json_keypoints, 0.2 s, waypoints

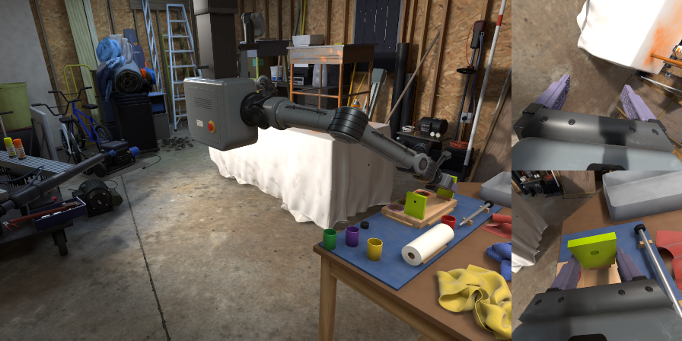R 529 -699 94, 85 -2 -53, -3 -100 0, 65. L 640 301 195, 58 5 -81, 80 14 59, 94. Base. Camera -733 -1160 613, 57 74 -35, 78 -62 -4
{"right": {"points": [427.4, -696.5, 157.1, 530.4, -656.9, 93.8, 528.3, -741.5, 93.9]}, "left": {"points": [570.3, 294.8, 292.4, 686.0, 309.1, 228.6, 594.9, 293.4, 161.8]}, "base": [0.0, 0.0, 0.000]}

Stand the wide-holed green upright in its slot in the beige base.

{"right": {"points": [427.5, -696.9, 153.7, 530.5, -662.4, 90.4, 528.5, -737.2, 90.6]}, "left": {"points": [570.1, 294.8, 292.5, 685.8, 309.0, 228.8, 594.7, 293.3, 162.0]}, "base": [-0.1, -0.1, 0.000]}
